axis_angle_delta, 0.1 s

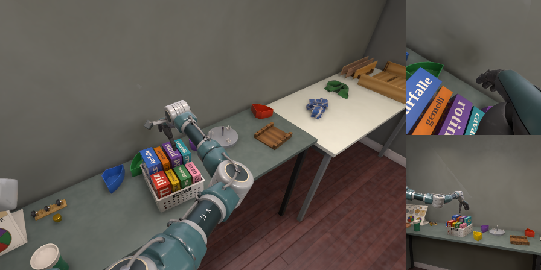R 701 -298 248, 1 -1 -100, 97 23 1, 96, tips 15 -21 119, 21 114 120, 4 115 120, -13 115 117, -28 111 98. Base. Camera -78 -241 921, 74 -20 -65, -26 -96 -1

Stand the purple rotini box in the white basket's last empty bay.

position: 0.0 0.0 2.2; rotation: 0.34 0.94 0.10 0.1; thumb: 0.0 0.0 0.0; index: 0.0 0.1 0.0; middle: 0.0 0.1 0.0; ring: 0.0 0.1 0.0; little: 0.0 0.1 -0.1
